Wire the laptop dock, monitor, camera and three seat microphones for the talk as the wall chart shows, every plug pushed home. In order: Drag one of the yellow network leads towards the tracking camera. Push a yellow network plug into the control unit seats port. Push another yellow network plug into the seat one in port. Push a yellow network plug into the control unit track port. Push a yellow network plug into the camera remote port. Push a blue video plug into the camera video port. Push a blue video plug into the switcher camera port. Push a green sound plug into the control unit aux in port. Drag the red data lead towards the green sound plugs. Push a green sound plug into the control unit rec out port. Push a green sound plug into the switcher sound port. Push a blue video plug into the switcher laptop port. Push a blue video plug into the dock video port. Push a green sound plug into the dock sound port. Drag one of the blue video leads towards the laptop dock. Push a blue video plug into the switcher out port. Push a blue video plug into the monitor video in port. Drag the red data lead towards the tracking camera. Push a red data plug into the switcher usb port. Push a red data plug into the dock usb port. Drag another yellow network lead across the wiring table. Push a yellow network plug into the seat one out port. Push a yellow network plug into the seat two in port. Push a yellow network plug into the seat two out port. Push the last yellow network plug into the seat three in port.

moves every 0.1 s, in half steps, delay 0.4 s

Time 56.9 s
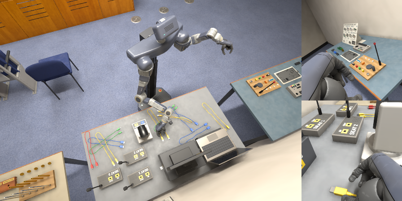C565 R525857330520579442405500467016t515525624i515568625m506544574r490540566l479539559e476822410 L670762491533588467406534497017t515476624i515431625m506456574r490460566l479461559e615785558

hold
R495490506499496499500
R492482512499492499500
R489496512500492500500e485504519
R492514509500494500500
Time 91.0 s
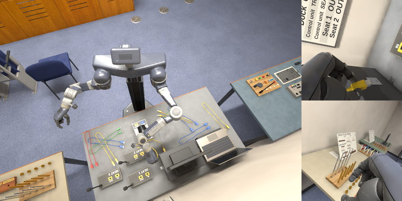C565 R348763325499588453431466437016t515525625i515569626m507544574r490540566l479539559e341785413 L509814274547588498490507599002t519465624i519440625m507455563r490457556l478458551e546756346

L543538578480468543500e579554583
L547554584480476543500e582566609
L551568586480486543500t503477491e579576641
L551580580480494543500e564576666
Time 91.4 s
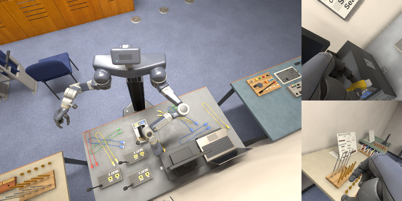C565 R348763325499588453431466437016t515525625i515569626m507544574r490540566l479539559e341785413 L516817291516599497455510589002t518466624i519441625m507455563r490457556l478458551e563764358

L551588572480500541500e542568680
L552596562483502537500e516554671
L550602550485502533500e495544646
L547604534485502527500e480540607
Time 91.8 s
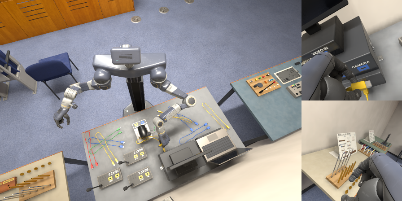C565 R348763325499588453431466437016t515525625i515569626m507544574r490540566l479539559e341785413 L524829305488598485443506582002t517466624i519441625m507455563r490457556l478458551e577776378

L543600520487502522500
L534580509492502514500
L522554503496500508500t504477491
L510526500498500504500
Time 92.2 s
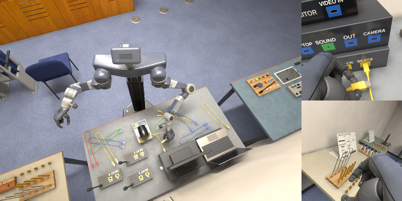C565 R348762326499588453431466437016t515525625i515569626m507544574r490540566l479539559e341785413 L534850317462589473443501582003t517466624i519441625m507455563r490457556l478458551e581788414

hold
hold
L500498502
Lt503482494i500519492
